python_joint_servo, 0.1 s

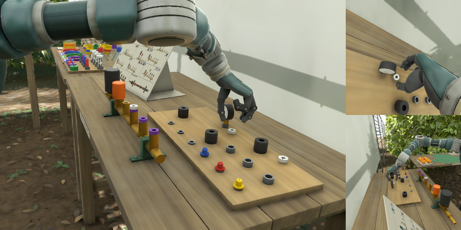R joints 101 40 -115 89 -119 64 -97, 663 -193 69, -1 0 -100, 92 -39 0, 44, tips 15 17 124, 24 76 125, 7 76 125, -10 40 66, -21 39 60. Torso joints 661. Base. Camera 94 -815 369, 48 81 -34, 87 -49 4
arm.servo_j([1.771, 0.691, -2.005, 1.546, -2.077, 1.118, -1.687])
arm.gripper.move(0.044)
arm.move_thumb(0.015, 0.017, 0.124)
arm.move_index(0.024, 0.076, 0.125)
arm.move_middle(0.007, 0.076, 0.125)
arm.move_ring(-0.010, 0.040, 0.066)
arm.move_little(-0.021, 0.039, 0.060)
torso.move(0.661)
base.move(0.000, 0.000, 0.000)

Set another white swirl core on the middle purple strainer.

arm.servo_j([1.778, 0.684, -2.027, 1.544, -2.071, 1.099, -1.684])
arm.move_little(-0.021, 0.039, 0.059)
